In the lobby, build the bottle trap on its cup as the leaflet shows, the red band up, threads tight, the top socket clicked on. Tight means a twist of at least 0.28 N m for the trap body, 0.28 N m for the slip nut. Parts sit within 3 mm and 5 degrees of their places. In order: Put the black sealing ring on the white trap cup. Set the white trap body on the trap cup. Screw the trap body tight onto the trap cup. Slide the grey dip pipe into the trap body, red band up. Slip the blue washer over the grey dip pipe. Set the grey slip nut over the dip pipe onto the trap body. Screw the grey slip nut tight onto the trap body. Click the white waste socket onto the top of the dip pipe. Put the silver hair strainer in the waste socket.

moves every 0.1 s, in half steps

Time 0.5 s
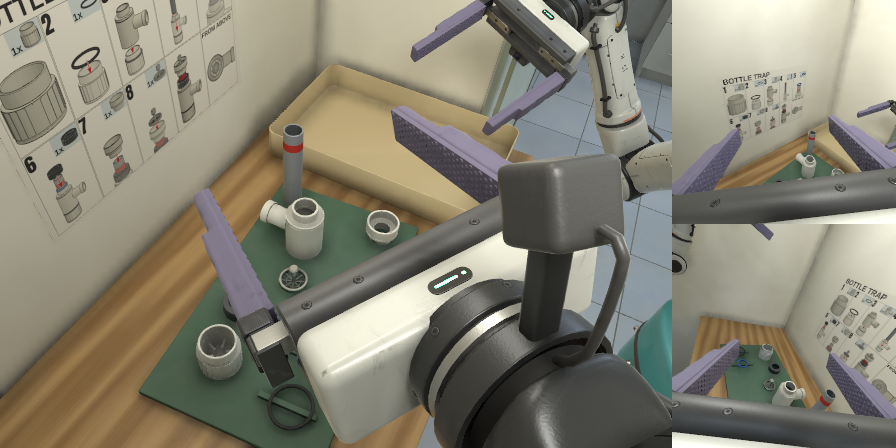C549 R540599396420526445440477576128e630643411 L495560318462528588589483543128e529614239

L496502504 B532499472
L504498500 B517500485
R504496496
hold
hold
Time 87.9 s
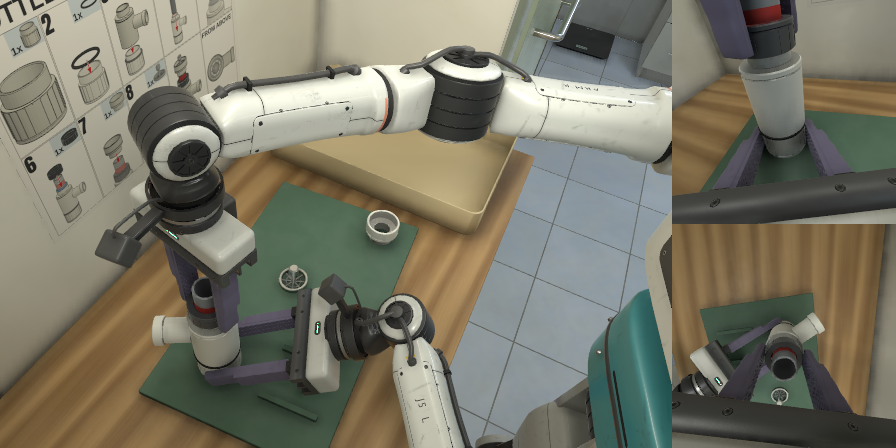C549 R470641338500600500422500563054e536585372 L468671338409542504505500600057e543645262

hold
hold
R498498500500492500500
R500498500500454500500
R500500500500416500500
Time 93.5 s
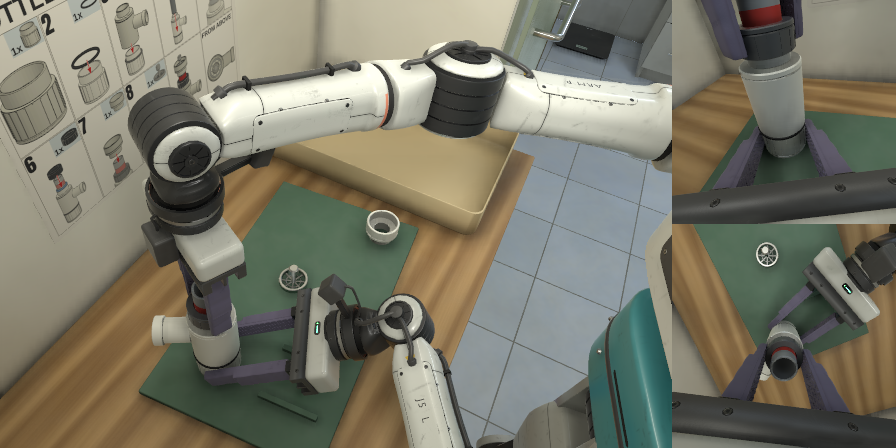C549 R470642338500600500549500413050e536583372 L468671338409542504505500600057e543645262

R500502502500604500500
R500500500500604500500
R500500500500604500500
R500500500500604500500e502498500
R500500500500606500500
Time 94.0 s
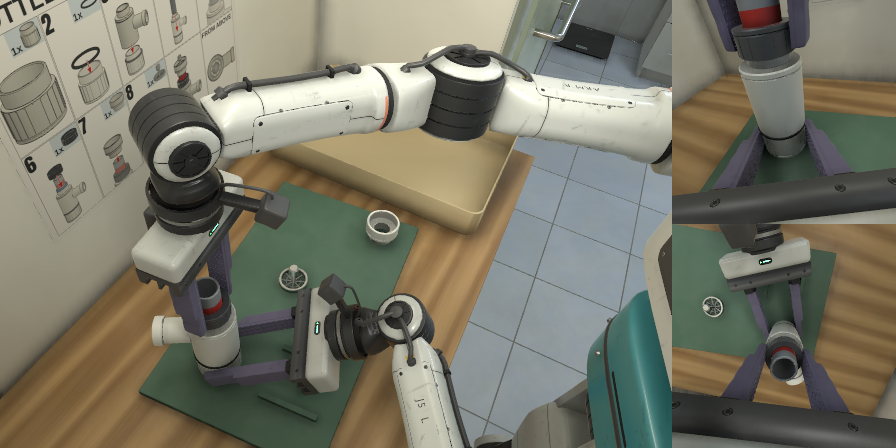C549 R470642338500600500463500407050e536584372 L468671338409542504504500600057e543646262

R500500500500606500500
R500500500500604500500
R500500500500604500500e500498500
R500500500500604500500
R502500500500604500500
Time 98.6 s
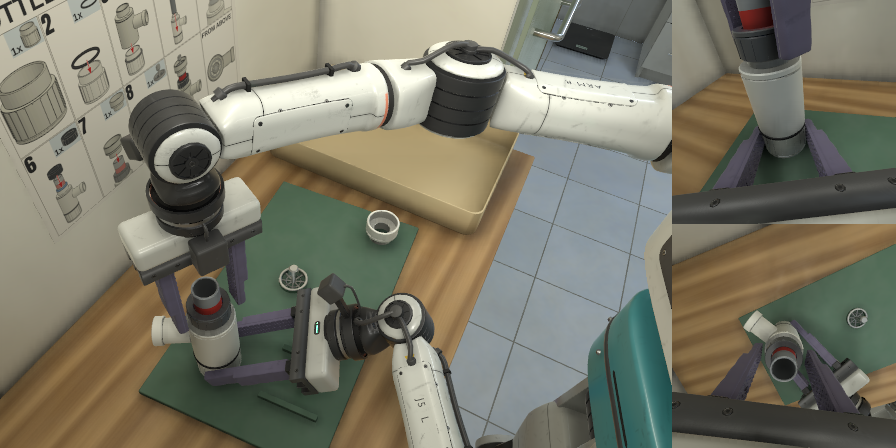C549 R470642338500600500582500557063e536583372 L468671338409542504504500600057e543645262

R500500500502396500500
R500502500500396500500
R500500500500396500500
R500500502500396500500
R500500500500420498500
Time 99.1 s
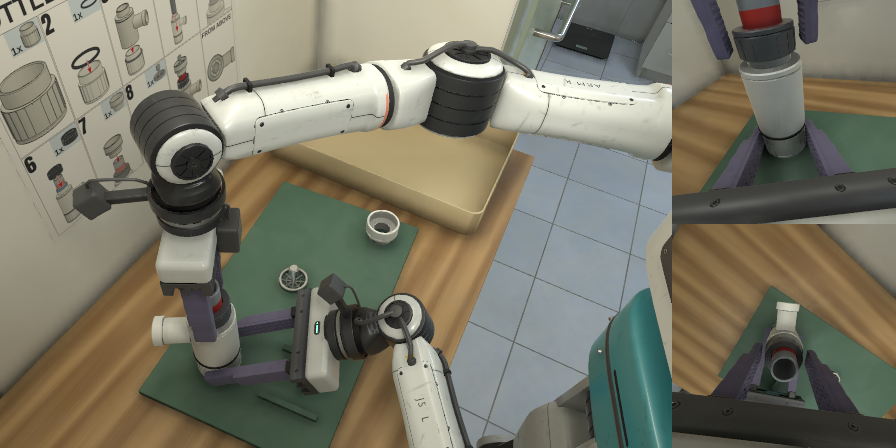C549 R470642338500600500489500599063e536583373 L468671338409542504504500600057e543645262

R500500500500464500500
R500498498500492500500
hold
R500500500500500500483
hold
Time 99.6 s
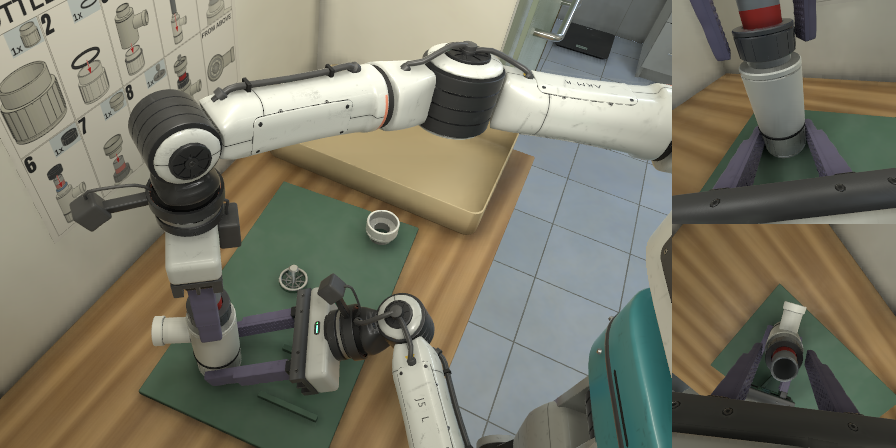C549 R470642338500600500480500598063e536583372 L468671338409542504504500600057e543645262

hold
hold
hold
hold
R500500500500524500500
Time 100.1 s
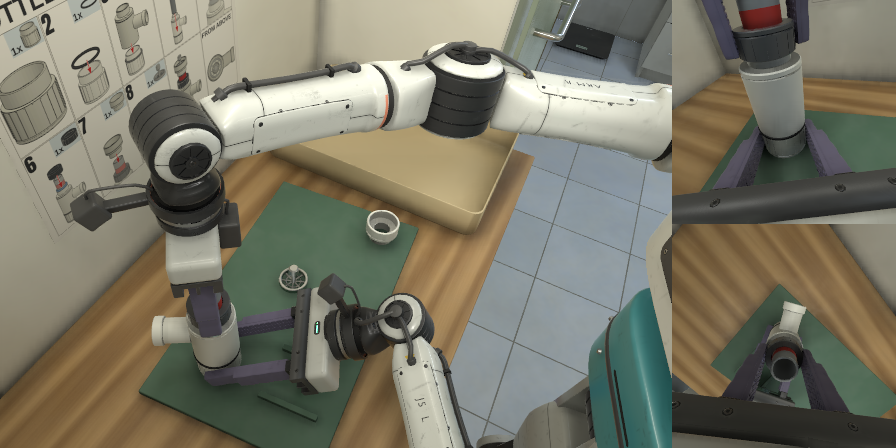C549 R470642338500600500483500599049e536583372 L468671338409542504504500600057e543645262

R500500500500566500495e502494500
R500500500500596500500
R500500500500604500500
R500500500500604500500
R500500500500604502500
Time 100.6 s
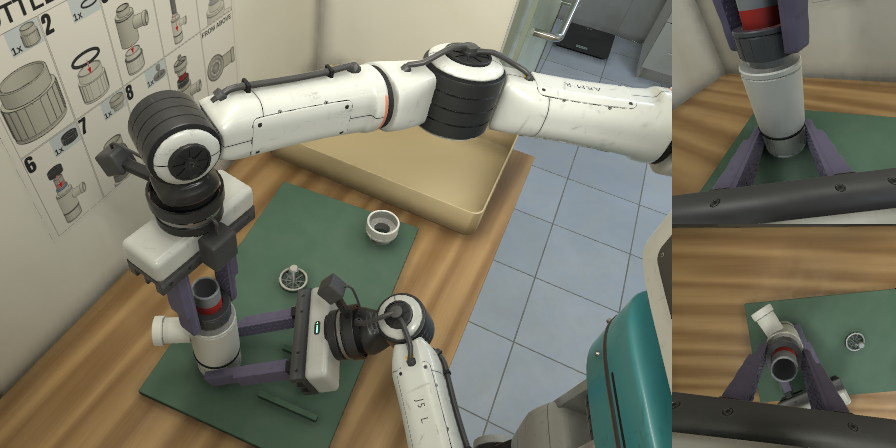C549 R470642338500600500560500580049e536583372 L468671338409542504504500600057e543646262

R500500500500604502500e500500504
R500500500500604500500
R498500500500604500500
R500500500500604502500e500500504
R500500500500604502500
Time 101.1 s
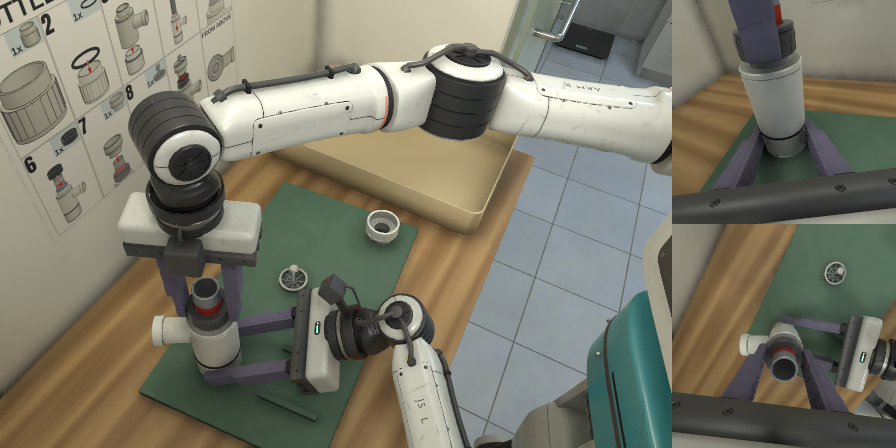C549 R470642338500600500600500494049e536584372 L468671338409542504505500600057e543646262

R500500500500604502500
R498500500500606500500e500496498
R500500500500606500500
R500500500500604502500
R500502502500604502500
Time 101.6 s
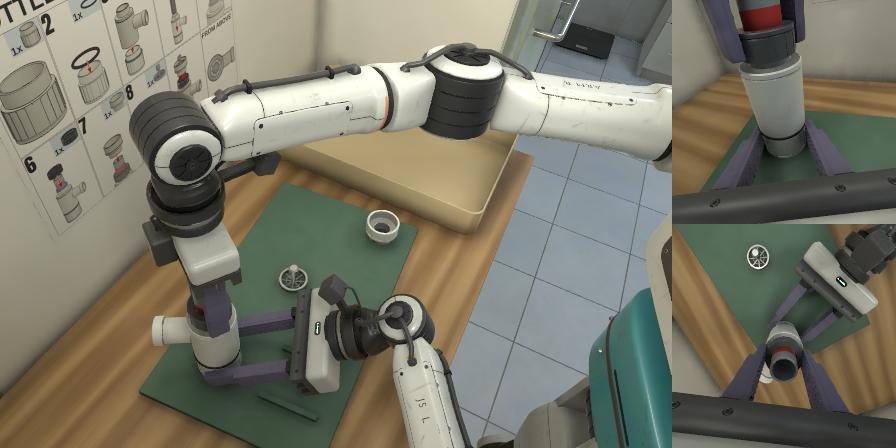C549 R470642338500600500539500408049e536584372 L468671338409542504504500600057e543645262

R500500502500604500500
R500500500500604500500e502500500
R500500500502604500500 Le498504500
R500500500500604500500
R500500500500604502500
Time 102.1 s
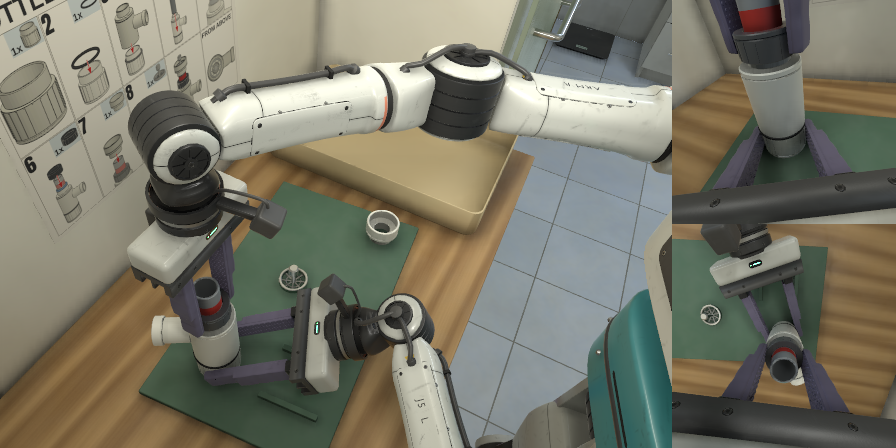C549 R470643338500600500444500417049e536584372 L468671338409542504504500600057e543645262

R500502500500604500500
R500500500500604500500
R500500500500606500500
R500500500500606500500e500498500
R500500500500604500500 Le500500500
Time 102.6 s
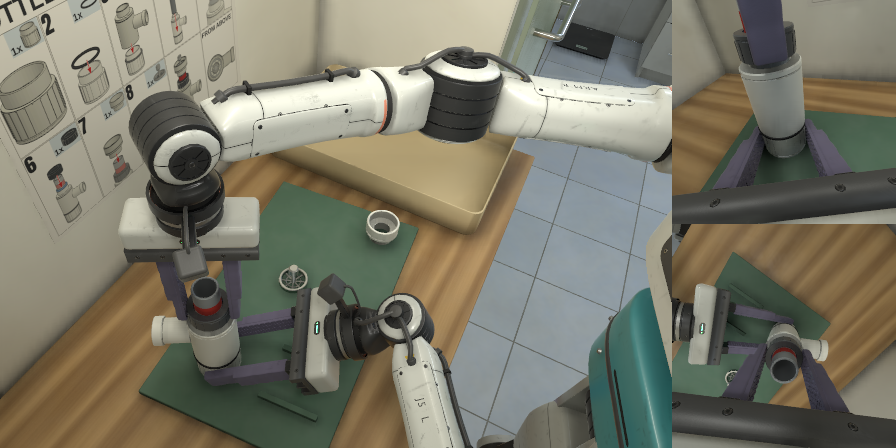C549 R470643338500600500400500503049e536585372 L468671338409542504504500600057e543645262

R500500500500604500500
R500500500500604500500e500500500
R500500500500580500500
R500500500500538500500
hold
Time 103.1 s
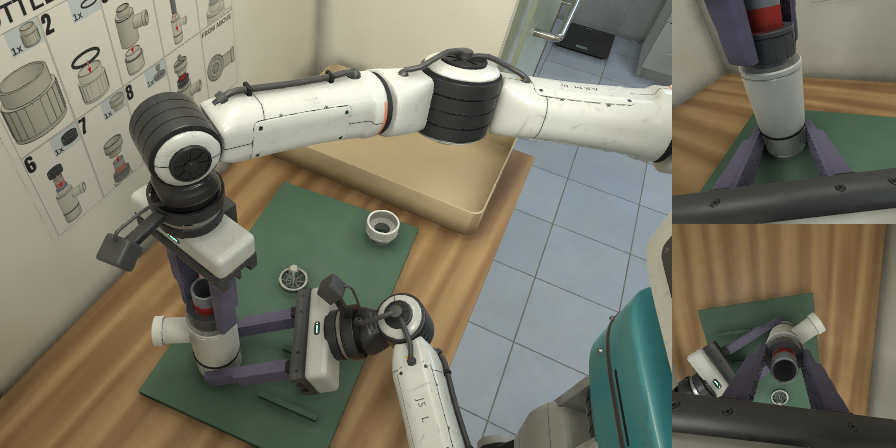C549 R470643338500600500423500564049e536585372 L468671338409542504504500600057e543645262

R500500500
hold
R500500500500500500513
hold
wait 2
R500500500500478500500
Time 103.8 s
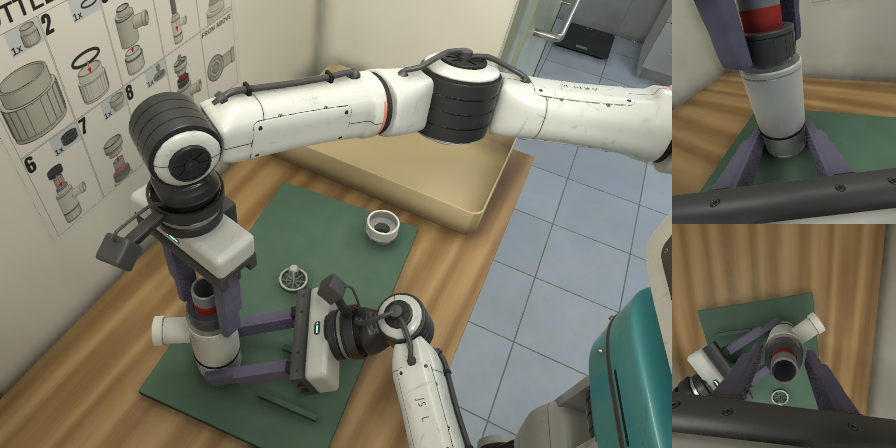C549 R470643338500600500423500564062e536585372 L468671338409542504504500600057e543645262

R500500500500436500500
R500500500500408500500
R500500500500402500500
R500500500500400500500e500492502 Le500502500
R500500500502400500500
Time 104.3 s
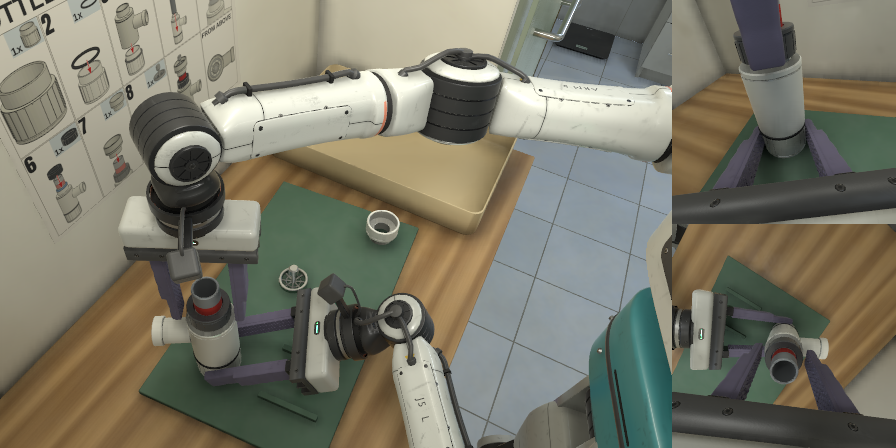C549 R470643338500600500400500499062e536585372 L468671338409542504504500600057e543645262

R500498500502400500500
R502500500500400500500
R500502500500400498500
R500500500500400498500
R500500498500400500500
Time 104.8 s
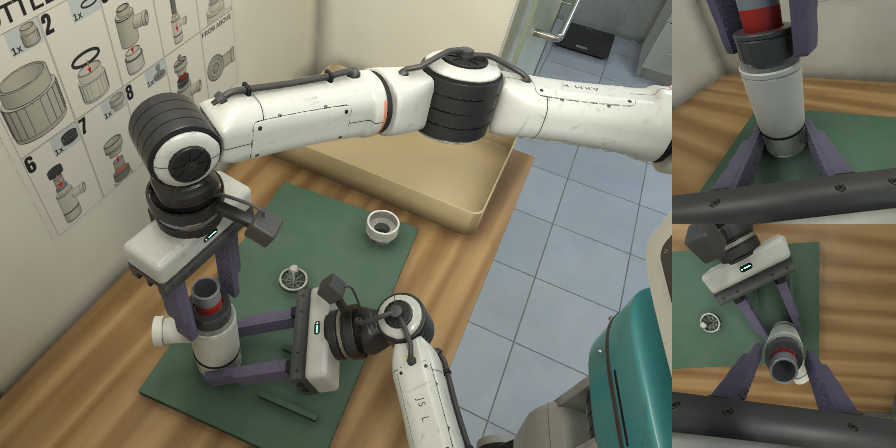C549 R470643338500600500444500417062e536585372 L468671338409542504504500600057e543645262

R500500502500402500500e502494504 Le500502500
R500500500500400500500
R500498500500400500500
R500500500502400500500
R500500500502400500500
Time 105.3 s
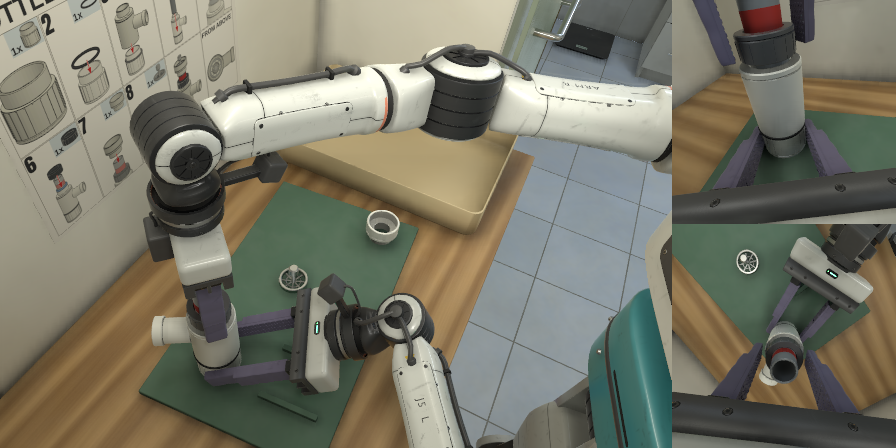C549 R470643338500600500544500410062e536584372 L468671338409542504504500600057e543645262

R500500498500400500500e500496500
R500500500500400500500
R500500502500424500500
R500500500500464500500
hold
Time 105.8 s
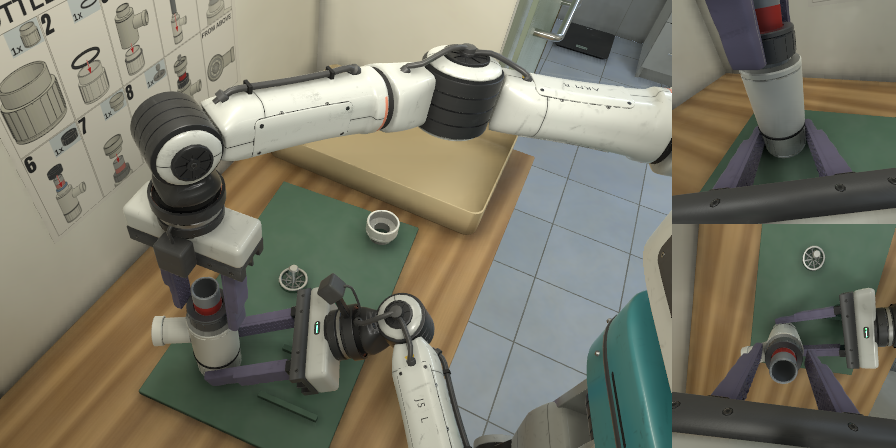C549 R470643338500600500593500463062e536584373 L468671338409542504504500600057e543646262

hold
R500500500500502500484
hold
hold
hold
